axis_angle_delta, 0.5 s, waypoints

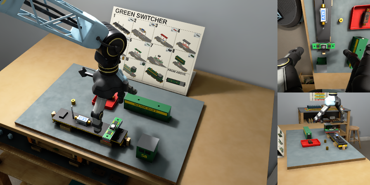R 452 -570 150, 0 0 -100, 89 -46 0, 128, tips 0 -77 176, 30 124 157, 0 75 178, -30 122 159. Camera -246 -617 857, 75 -5 -66, -2 -100 5

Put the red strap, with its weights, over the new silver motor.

position: -0.4 -1.0 -2.5; rotation: 0.01 -0.01 1.00 3.8; gripper: 12.9; thumb: 0.0 0.1 0.0; index: 0.0 -0.1 -0.1; middle: 0.0 -0.1 0.0; ring: 0.0 0.3 -0.3
